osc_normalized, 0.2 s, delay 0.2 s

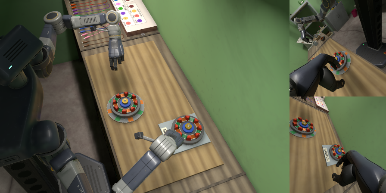R 498 -282 998, 0 0 -100, 71 70 0, 13, tips 15 28 124, 15 67 125, 6 44 74, -10 40 66, -21 39 60. L 432 265 983, 1 -1 -100, 27 96 -1, 40, tips 15 -19 125, 23 -75 126, 6 -74 125, -10 -41 65, -21 -39 59. Base. Camera 226 -745 2011, 22 58 -79, 94 -34 0

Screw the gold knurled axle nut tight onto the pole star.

[0.000, 0.000, 0.000, 0.000, 0.000, 0.000, 0.74, 0.000, 0.000, 0.000, 0.000, 0.000, 0.000, 0.000, 0.000, 0.000, 0.000, 0.000, 0.000, 0.000, 0.000, 0.000, 0.000, 0.000, 0.000, -0.009, 0.000, 0.006, 0.18, 0.000, 0.000, 0.000, 0.000, 0.000, 0.000, 0.000, 0.000, 0.000, 0.000, 0.000, 0.000, 0.000, 0.000, 0.000, 0.000, 0.000, 0.000]
